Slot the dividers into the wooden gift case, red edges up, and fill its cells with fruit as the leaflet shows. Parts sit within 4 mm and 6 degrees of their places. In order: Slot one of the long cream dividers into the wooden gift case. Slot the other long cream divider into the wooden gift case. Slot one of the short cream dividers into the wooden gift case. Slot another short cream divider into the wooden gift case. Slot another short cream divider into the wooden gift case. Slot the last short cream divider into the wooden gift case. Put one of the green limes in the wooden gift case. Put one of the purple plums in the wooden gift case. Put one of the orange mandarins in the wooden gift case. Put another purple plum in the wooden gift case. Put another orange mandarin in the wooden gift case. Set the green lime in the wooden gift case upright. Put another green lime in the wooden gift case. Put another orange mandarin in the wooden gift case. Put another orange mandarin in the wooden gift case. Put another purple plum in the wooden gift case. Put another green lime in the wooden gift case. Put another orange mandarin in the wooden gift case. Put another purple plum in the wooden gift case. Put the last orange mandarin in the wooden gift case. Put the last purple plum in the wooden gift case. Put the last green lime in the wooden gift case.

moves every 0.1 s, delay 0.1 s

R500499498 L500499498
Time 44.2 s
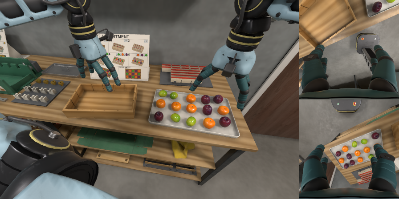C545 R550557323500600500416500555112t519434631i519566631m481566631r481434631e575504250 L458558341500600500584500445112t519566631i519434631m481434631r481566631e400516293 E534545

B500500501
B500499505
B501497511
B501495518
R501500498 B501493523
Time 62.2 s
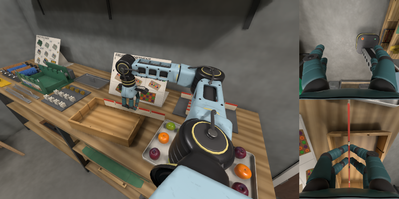C538 R472600373502600502465502406000t519494630i519506630m481506630r481494630e545550351 L397560176500600500546500589112t519566631i519434631m481434631r481566631e451519123 E438538

R424501496499498502500t500519489e432489512
R430505495
R438509494500499502500
R451512493
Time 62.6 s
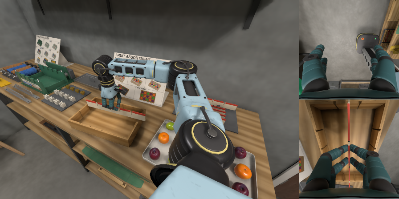C538 R450602372501600500467501406000t519494630i519506630m481506630r481494630e525548354 L398560176500600500546500589112t519566631i519434631m481434631r481566631e451519123 E438538

R463514493
R477510495
R488506497
hold
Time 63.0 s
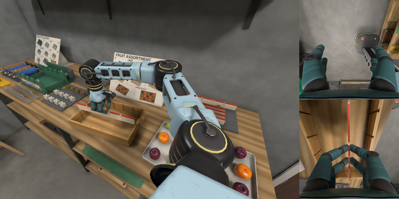C538 R441605370500600500467500406000t519494630i519506630m481506630r481494630e516548353 L398560176500600500546500589112t519566631i519434631m481434631r481566631e451519123 E438538

hold
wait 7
R502499499
hold
hold
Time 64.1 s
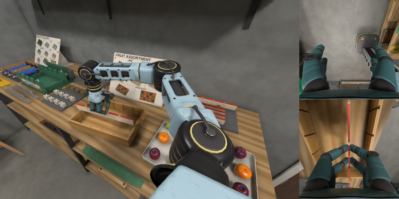C538 R441605370500600501467501406000t519494630i519506630m481506630r481494630e516548353 L398560176500600500546500589112t519566631i519434631m481434631r481566631e451519123 E438538

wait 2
R502504498500500499500
R503509497
R503513497
R502514498
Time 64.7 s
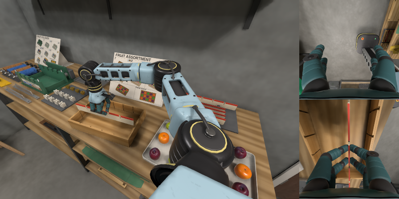C538 R441607369500600501467501406000t519494630i519506630m481506630r481494630e516549353 L398560176500600500546500589112t519566631i519434631m481434631r481566631e451519123 E438538

R501514499
R501515499i500469478r500529480
R501518500
R501521499
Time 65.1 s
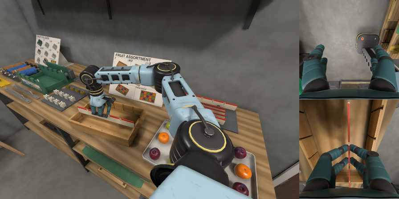C538 R441611369501600501467501406000t519494630i519506630m481506630r481494630e516550353 L398560176500600500546500589112t519566631i519434631m481434631r481566631e451519123 E438538

R502524499
R502523499
R501520500
R501516499
